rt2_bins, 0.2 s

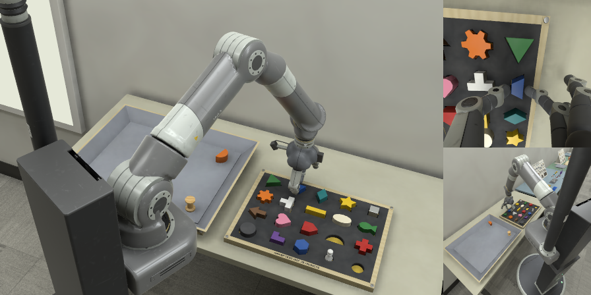R 675 40 851, 3 2 -100, 90 43 3, 28, tips 0 -26 176, 30 100 174, 0 25 178, -30 108 170. Base. Camera -369 -734 2042, 52 57 -64, 75 -66 2

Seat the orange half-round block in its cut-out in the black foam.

0 127 132 144 128 128 133 195 128 125 128 128 138 122 128 130 128 128 137 122 128 128 128
